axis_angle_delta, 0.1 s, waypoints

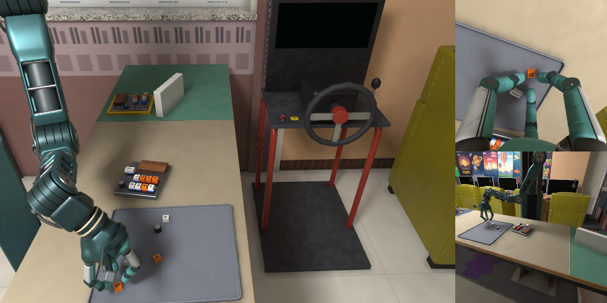R 23 -454 843, 0 0 -100, -71 70 0, 27, tips 0 -22 153, 19 11 153, -19 11 153. Base. Camera -61 -949 1495, 50 64 -58, 79 -62 1

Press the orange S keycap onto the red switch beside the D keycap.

position: 0.0 0.0 -0.2; rotation: -0.74 0.54 0.41 0.1; gripper: 2.7; thumb: 0.0 0.0 0.0; index: 0.0 0.0 0.0; middle: 0.0 0.0 0.0
base: 0.1 0.0 0.0
